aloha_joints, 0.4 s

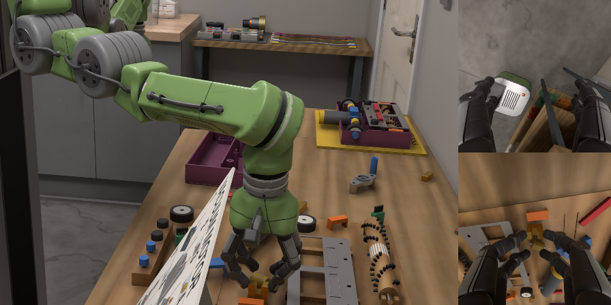R joints 37 19 57 18 146 123 -70, 513 -474 48, 2 17 -99, -99 14 0, 24, tips 18 -19 147, 18 21 147, -18 16 146, -18 -16 147. L joints 88 -41 83 66 127 138 -118, 91 528 58, 0 0 -100, 92 39 0, 126, tips 18 74 147, 18 -74 147, -18 -74 147, -18 74 147. Torso joints 690. Base. Camera 518 -1261 524, -7 93 -35, 99 9 4
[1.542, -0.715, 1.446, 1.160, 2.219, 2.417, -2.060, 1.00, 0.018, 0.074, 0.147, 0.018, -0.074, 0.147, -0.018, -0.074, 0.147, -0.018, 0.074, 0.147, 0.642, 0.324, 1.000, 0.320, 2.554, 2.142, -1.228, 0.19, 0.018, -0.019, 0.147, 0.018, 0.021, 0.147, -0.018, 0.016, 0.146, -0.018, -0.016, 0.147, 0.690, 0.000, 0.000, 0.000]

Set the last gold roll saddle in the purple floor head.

[1.543, -0.714, 1.445, 1.159, 2.220, 2.417, -2.061, 1.00, 0.018, 0.074, 0.147, 0.018, -0.074, 0.147, -0.018, -0.074, 0.147, -0.018, 0.074, 0.147, 0.643, 0.316, 1.078, 0.301, 2.505, 2.223, -1.270, 0.05, 0.018, 0.015, 0.127, 0.018, -0.026, 0.116, -0.018, -0.024, 0.120, -0.018, 0.024, 0.120, 0.690, 0.000, 0.000, 0.000]
